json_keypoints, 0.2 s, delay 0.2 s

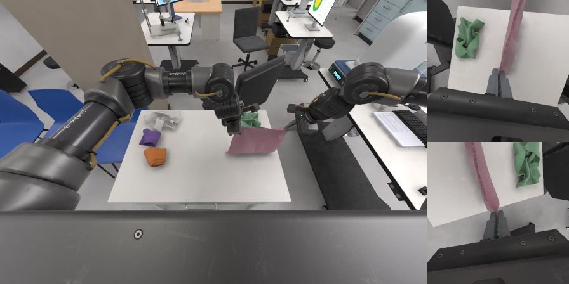R 507 -336 1043, 29 14 -95, 96 0 29, 4. L 507 -109 1041, 28 -31 -91, -95 0 -30, 3. Base. Camera 120 0 1542, 53 0 -85, 0 -100 0
{"right": {"points": [472.3, -352.9, 1157.0, 495.8, -336.3, 1039.8, 518.8, -336.3, 1046.9]}, "left": {"points": [473.4, -71.3, 1150.1, 496.5, -108.7, 1037.8, 518.4, -108.6, 1044.6]}, "base": [0.0, 0.0, 0.000]}

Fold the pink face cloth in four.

{"right": {"points": [440.4, -354.2, 1130.4, 457.7, -337.6, 1012.4, 477.2, -337.6, 1016.9]}, "left": {"points": [440.7, -70.6, 1123.9, 457.5, -107.6, 1010.6, 476.9, -107.7, 1015.3]}, "base": [0.1, 0.0, 0.000]}
